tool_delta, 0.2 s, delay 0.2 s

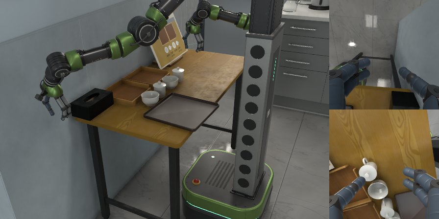R 143 615 1864, 0 100 0, 73 0 -68, 69, tips 0 -43 145, 12 42 146, -12 42 147. L -450 654 1183, 4 100 2, -87 2 48, 52, tips 0 36 145, 12 -33 146, -12 -33 146. Base. Camera 826, -1 48 88, 100 3 0

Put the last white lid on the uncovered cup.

R504506492499500500501t500499500i500501500m500501500 L500500500500500500501t500500500i500500500m500500500 B500500500
